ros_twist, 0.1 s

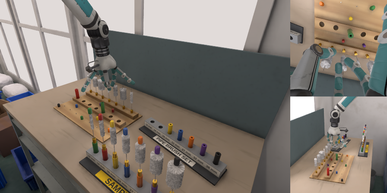R 588 247 171, 9 -6 -99, 44 90 -1, 27, tips 0 -22 146, 113 -37 129, 13 18 147, -12 17 146, -111 -36 131. Base. Camera 288 -454 517, 52 71 -47, 81 -58 2

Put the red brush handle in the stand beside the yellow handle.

twist: {linear: {x: -0.092, y: 0.219, z: -0.017}, angular: {x: -0.01, y: -0.04, z: -0.09}}
gripper: {position: 0.028}
thumb: {thumb_x: 0.000, thumb_y: 0.000, thumb_z: 0.000}
index: {index_x: 0.000, index_y: 0.000, index_z: 0.000}
middle: {middle_x: 0.000, middle_y: 0.000, middle_z: 0.000}
ring: {ring_x: 0.000, ring_y: 0.000, ring_z: 0.000}
little: {little_x: 0.000, little_y: 0.000, little_z: 0.000}
cmd_vel: {linear: {x: 0.000, y: 0.000}, angular: {z: 0.00}}
